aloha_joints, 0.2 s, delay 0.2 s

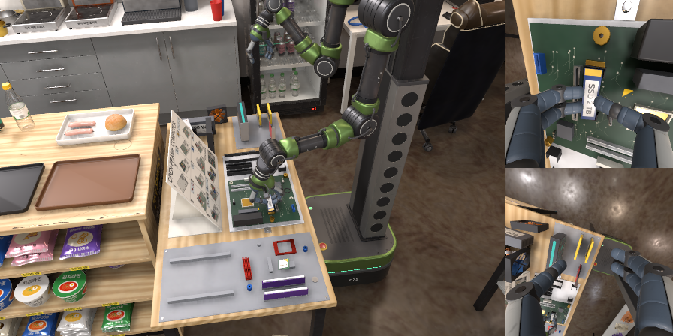R joints 27 -2 142 32 -109 148, 391 -316 294, 0 0 -100, -91 -41 0, 65, tips 0 -42 145, 12 40 146, -12 40 146. L joints 18 -2 95 8 -69 162, 444 333 25, -26 0 -97, 97 1 -26, 12, tips 0 15 129, 12 -14 131, -12 -14 131. Torso joints 717. Base. Camera 577 1327 1068, -6 -75 -65, -99 11 -4
[0.308, -0.033, 1.655, 0.133, -1.203, 2.821, 0.10, 0.000, 0.015, 0.129, 0.012, -0.014, 0.131, -0.012, -0.014, 0.131, 0.468, -0.032, 2.477, 0.556, -1.903, 2.586, 0.52, 0.000, -0.042, 0.145, 0.012, 0.040, 0.146, -0.012, 0.040, 0.146, 0.717, 0.000, 0.000, 0.000]

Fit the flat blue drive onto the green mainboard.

[0.307, -0.031, 1.639, 0.133, -1.189, 2.821, 0.00, 0.000, 0.010, 0.126, 0.012, -0.011, 0.130, -0.012, -0.011, 0.129, 0.468, -0.032, 2.477, 0.556, -1.903, 2.586, 0.52, 0.000, -0.042, 0.145, 0.012, 0.041, 0.147, -0.012, 0.041, 0.147, 0.717, 0.000, 0.000, 0.000]
